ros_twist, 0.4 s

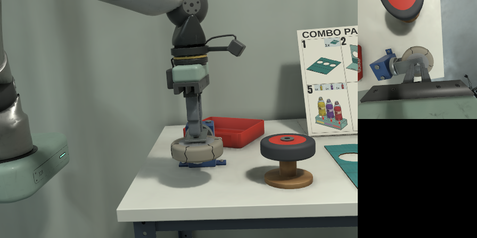R 532 -161 114, 0 0 -100, -12 -99 0, 16. Camera 599 -936 304, -12 97 -22, 99 11 -8

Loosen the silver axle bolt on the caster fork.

twist: {linear: {x: 0.000, y: 0.000, z: 0.000}, angular: {x: 0.00, y: -0.01, z: 0.02}}
gripper: {position: 0.028}
